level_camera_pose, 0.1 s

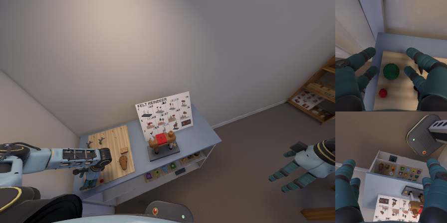R 412 422 113, -1 100 0, -80 -1 -60, 112, tips 19 -66 131, 19 66 131, -19 66 131, -19 -66 131. L -457 719 139, -62 71 -33, -48 0 88, 48, tips 19 32 131, 19 -32 131, -19 -32 131, -19 32 131. Base. Camera 799, 0 73 68, 100 0 0
R603606278499600500420499440112t500500500i500500500m500500500r500500500 L386680285438571467452500588048t500500500i500500500m500500500r500500500 B500500500

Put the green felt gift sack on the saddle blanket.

L386686285438571467452500588049
